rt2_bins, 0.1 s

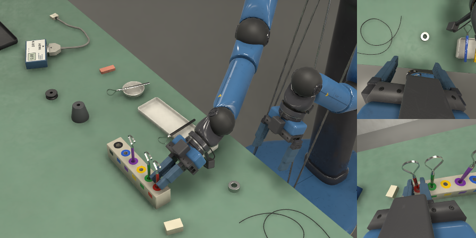R 750 147 77, 91 5 -42, 6 -100 0, 20. L 464 248 96, 39 0 -92, 0 -100 0, 94. Camera 1256 1006 1227, -40 -61 -68, -83 55 0

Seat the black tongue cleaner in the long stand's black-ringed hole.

0 128 128 128 128 128 128 202 128 128 128 128 128 128 0
